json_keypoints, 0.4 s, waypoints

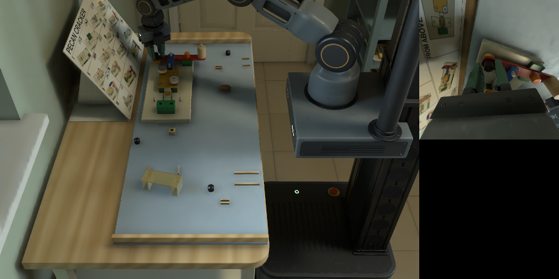R 611 -249 73, 0 0 -100, -86 -51 0, 25. Base. Camera 375 1151 1025, 3 -71 -70, -100 -2 -2
{"arm": {"points": [611.0, -249.0, 193.1, 630.2, -237.7, 73.1, 591.7, -260.6, 73.2]}, "base": [0.0, 0.0, 0.000]}

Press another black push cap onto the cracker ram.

{"arm": {"points": [611.3, -248.7, 208.0, 633.0, -235.8, 88.0, 589.3, -261.7, 88.1]}}
